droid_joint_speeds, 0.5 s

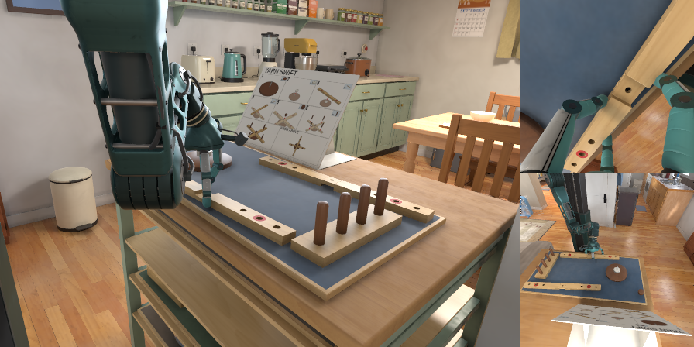R joints -73 13 106 -31 -92 -137, 250 367 29, 0 0 -100, -93 -36 0, 94, tips 0 -7 152, 69 40 152, -69 40 151. Torso joints 691. Base. Camera 68 -366 332, 38 86 -34, 92 -39 4

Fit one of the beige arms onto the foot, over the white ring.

[-0.01, 0.09, 0.06, -0.01, -0.13, -0.09, 0.47, 0.000, 0.000, 0.000, -0.004, -0.002, 0.002, 0.002, -0.002, 0.002, 0.000, 0.000, 0.000, 0.000]
